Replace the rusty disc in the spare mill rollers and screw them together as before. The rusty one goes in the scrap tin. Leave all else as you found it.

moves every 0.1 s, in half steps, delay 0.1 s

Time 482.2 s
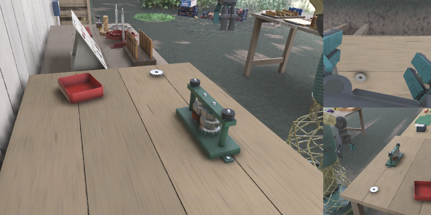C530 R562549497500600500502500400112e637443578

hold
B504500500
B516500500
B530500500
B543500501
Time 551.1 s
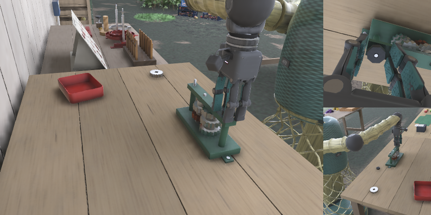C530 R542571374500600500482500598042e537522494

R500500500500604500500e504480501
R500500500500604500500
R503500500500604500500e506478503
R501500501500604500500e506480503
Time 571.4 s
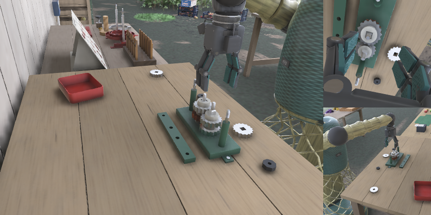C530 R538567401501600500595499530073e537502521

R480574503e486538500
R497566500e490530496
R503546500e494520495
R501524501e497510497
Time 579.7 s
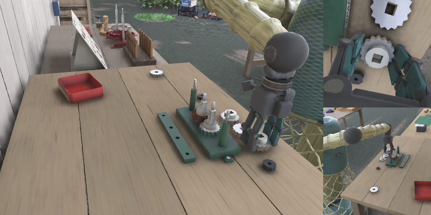C530 R568597379500600501595500530055e540511493

hold
hold
hold
R500500500500500500514
hold
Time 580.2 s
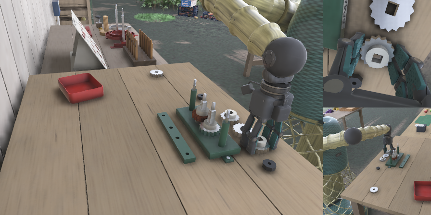C530 R569599379500600500595500530055e540512493

hold
hold
R500484500
R500458500e503482506
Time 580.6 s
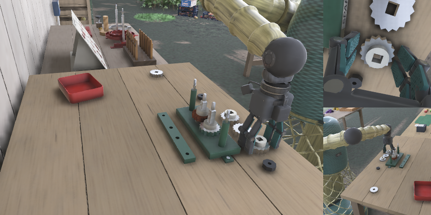C530 R569598379500600500595500530069e540512493

R500428500e506470511
R500406500e510458512
R495398506e512452517
R483398512e509454525
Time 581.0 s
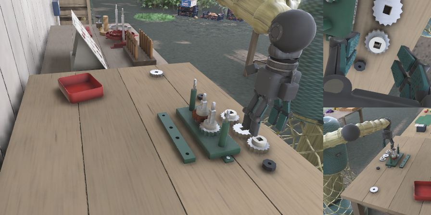C530 R569585379500600500595500531069e542506495

R462414522500500500482e501466537
R438440540e490482551
R420468553e482498563
R413488558e481506564
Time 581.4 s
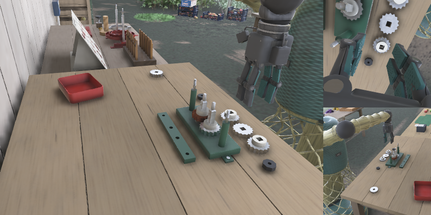C530 R558566386500600500595500531051e542499503

R410498558e482510563
R411500556e483512561
R424520549e483520550
R446554537e483530533
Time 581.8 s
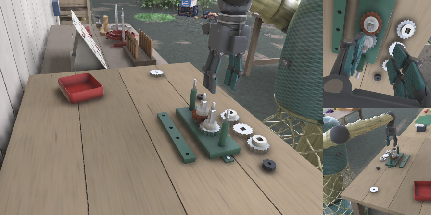C530 R539565398500600500595500530051e538501517

R471578519e482540516
R489582506e486538503
R499568501e490532496
R500548500e493524496
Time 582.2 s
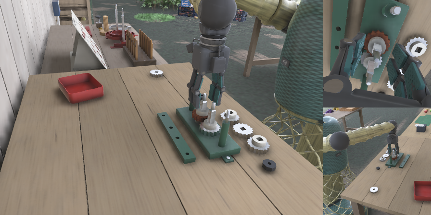C530 R534581402500600500595500531051e534509522

R500526500
hold
R503500500
hold
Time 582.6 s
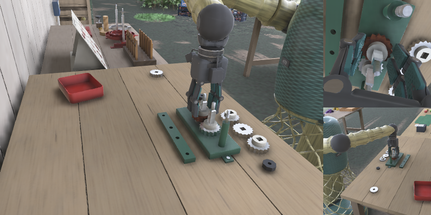C530 R533586402500600500595500531051e533512521

hold
R500500500500500500460
R500500500500500500460
R500500500500500500460
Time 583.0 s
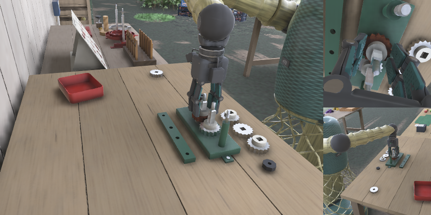C530 R534586402500600500595500531037e533512521

R501500499500500500490
R500482500500500500490
R500450500500500500490e507478501
R500422500e510468504
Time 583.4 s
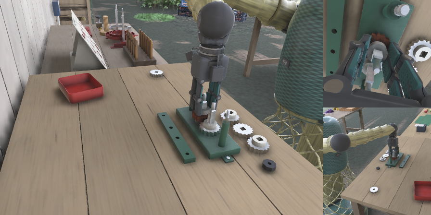C530 R533583402500600500595500530033e533511521

R501408501e514458502
R492418520500506500500e513456521
R479446554500514500500e506470555
R467472584500520500500e500484582
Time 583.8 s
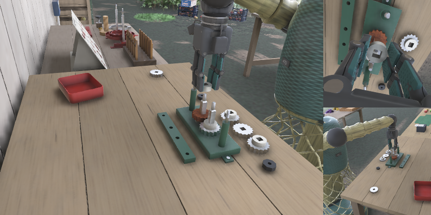C530 R532566405499600500596500527033e536503524

R461490603501524499500e500492596
R461500606501524499500e503496599
R461500606501524499500e506498599
R458498606500524500500e510500597
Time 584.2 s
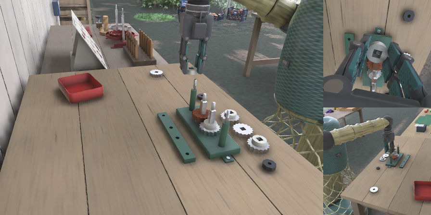C530 R524564427500600500599500511033e536500544

R458500606501522501500e514500596
R461500606503522500500e517502593
R461498606501524499500e521502591
R459500604501524499500e524504588
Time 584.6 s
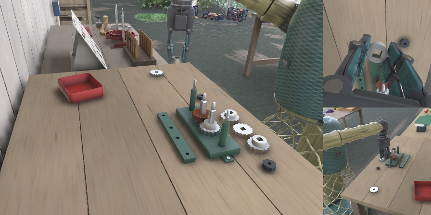C530 R515563450500600500600500493033e539500565

R459500604500524500500e527506586
R459500604501524501500e528508584
R461500606501522501500e529508580
R459504604503522500500e530510576
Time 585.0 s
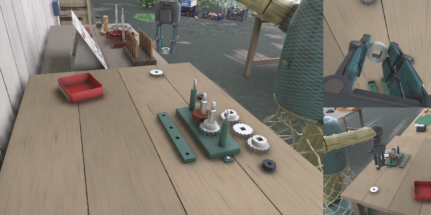C530 R507564473500600500597500475033e545502585

R459514602501520499500e530514570
R467540584500514500500e523526560
R480572553501508501500e507540539
R491590524e495542520
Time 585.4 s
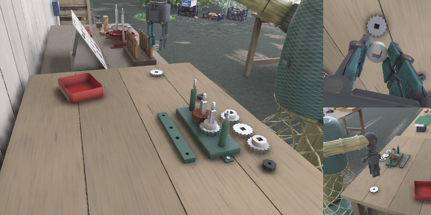C530 R499570493500600500593500463033e551506600

R496582507e492534506
R500552500e493522502
R501522499
hold
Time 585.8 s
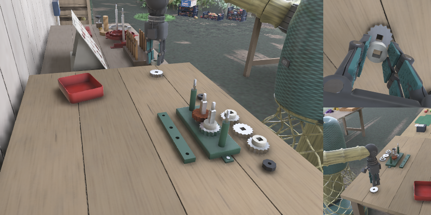C530 R498584495500600501593500463033e550513603

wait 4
R501498499
hold
hold
hold
R504514507
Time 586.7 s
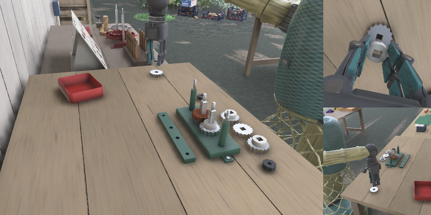C530 R498584495500600501593501463033e550514603

R509528517499498499500
R509536517
R506536511
R503530503e497518503
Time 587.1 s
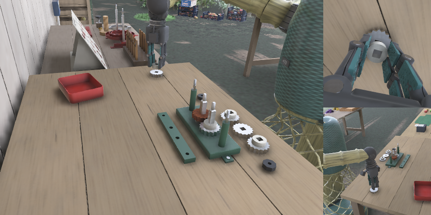C530 R499588497500600500593500463033e551516605

R500520500
R500510500
hold
hold
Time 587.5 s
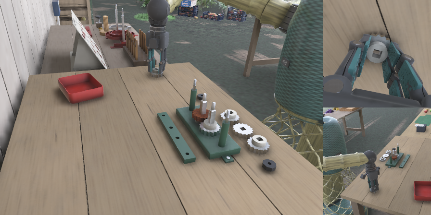C530 R500594498500600500593500463033e550518606

hold
R500500500500500500515
hold
hold
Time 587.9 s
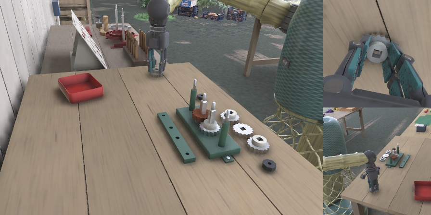C530 R500594498500600500593500463039e550518606

hold
R501494499
R501470499500498500500
R501442499500496500500e509476503
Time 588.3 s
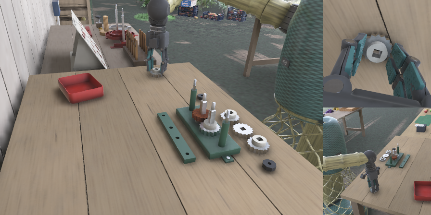C530 R500593498500600500593500464048e551518606

R500414497501490501500e510466498
R501400493501486501525e511460497
R509402473500482500500e502460480
R518418449500482500500e493462466
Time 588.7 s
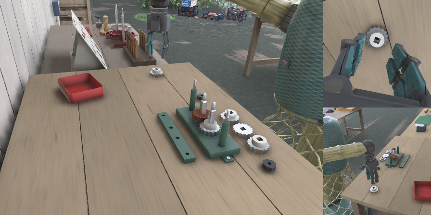C530 R500575497499600500596501471056e553511605

R526448423501482499500e480468445
R533474404501482499500e471476432
R535492399500482500500e468484426
R537498397500482500500e468490423
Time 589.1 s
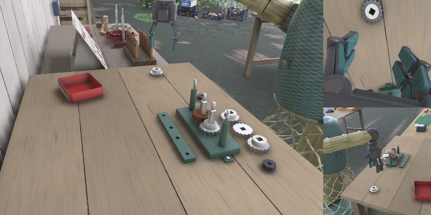C530 R506565479500600501599500485073e549504594

R538500398500482500500e469492419
R537502397499482499500e472492416
R537500397499482499500e475494416
R537500397499482501500e478496413
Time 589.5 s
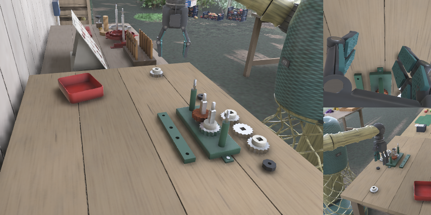C530 R514565457500600501600500498073e542502577

R538500398499482501500e480496413
R538500398500482500500e483496410
R535498399499482499500e486498407
R535500399499482499500e490500408
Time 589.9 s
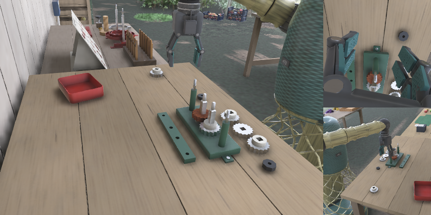C530 R522565435500600501599500512073e538501557

R537500400499482501500e494500407
R538500398499482501500e497504404
R537504400499484501500e500506404
R533516407500486500500e502512411
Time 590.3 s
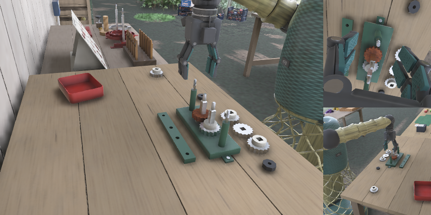C530 R530565413500600501597500525073e536501536

R522552439499490499500e495526441
R510586471e488542472
R503594494e484546493
R499584501e486542498
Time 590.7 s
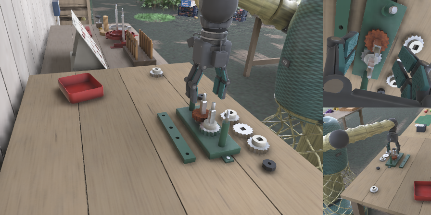C530 R534575402501600501595499531073e535506521

R500560500e490530499
R501538501e494518500
R501516501e499506501
Re500502500
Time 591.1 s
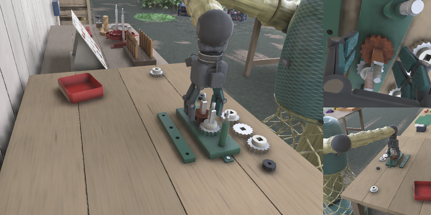C530 R534589402500600500595499531073e533513521

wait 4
R500500500
hold
hold
R501500501500500500460
R500500500500500500460
R500500500500500500460
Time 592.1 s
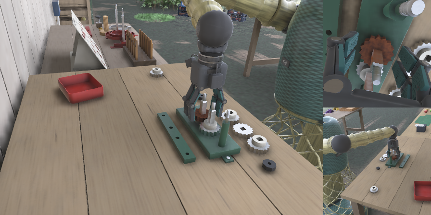C530 R534590402500600500595500531073e533513521

R500500500500500500460
R501500501500500500490
R501500501500500500490
R501488501500500500490
R500466503e503488503
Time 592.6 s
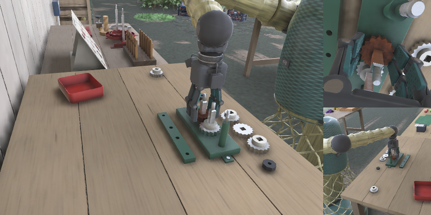C530 R534590402500600500595500531055e533513521

R499442501e507474504
R499426501e510466504
R501420501e511462505
R499420501e513462504
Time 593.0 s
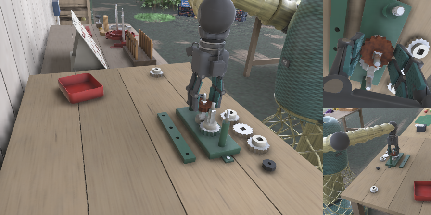C530 R533581402500600500595500531055e534508522

R482430510e509472511
R448452526501496501500e502490524
R420474538500492500500e495504534
R407492547500492500500e491514538
